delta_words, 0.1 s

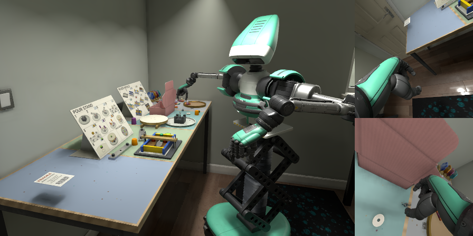R 41 428 1979, 0 100 -1, -90 1 43, 35, tips 15 12 124, 15 81 126, 6 44 74, -10 40 66, -21 39 59. L 214 371 734, -1 100 2, 100 0 5, 19, tips 15 -23 124, 15 -71 126, 6 -43 74, -10 -40 66, -21 -39 59. Base. Camera 546, 0 29 96, 100 0 0

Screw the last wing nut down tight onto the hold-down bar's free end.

R right 11 down 35 away 32 ccw 2 open 1t500500500i500500500m500500500r500501500l500500500 L right 0 tipaway 0 open 1t500500500i500500500m500500500r500500500l500500500 B500500500
